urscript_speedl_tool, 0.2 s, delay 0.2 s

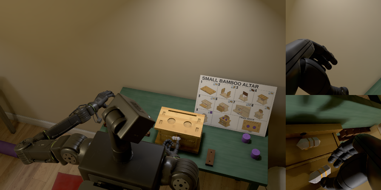R 97 1231 864, 38 -8 92, -74 57 35, 27, tips 12 19 105, 18 59 105, 3 59 105, -11 60 102, -23 61 92. L -234 1076 1045, 43 71 56, -43 70 -57, 43, tips 12 -11 104, 18 -67 105, 3 -67 105, -10 -67 102, -24 -69 92. Base. Camera 1342, -4 70 71, 100 6 0

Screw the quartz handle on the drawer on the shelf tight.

speedl(in_tool([0.003, -0.007, 0.002, 0.02, -0.18, -1.87]), a=5) # right
rq_move(168) # right
set_thumb([0.000, 0.000, 0.000]) # right
set_index([0.000, 0.000, 0.000]) # right
set_middle([0.000, 0.000, 0.000]) # right
set_ring([0.000, 0.000, 0.000]) # right
set_little([0.000, 0.000, 0.000]) # right
speedl(in_tool([0.001, -0.001, 0.002, 0.00, 0.00, 0.00]), a=5) # left
rq_move(118) # left
set_thumb([0.000, 0.000, 0.000]) # left
set_index([0.000, 0.000, 0.000]) # left
set_middle([0.000, 0.000, 0.000]) # left
set_ring([0.000, 0.000, 0.000]) # left
set_little([0.000, 0.000, 0.000]) # left
set_base([0.000, 0.000, 0.00])
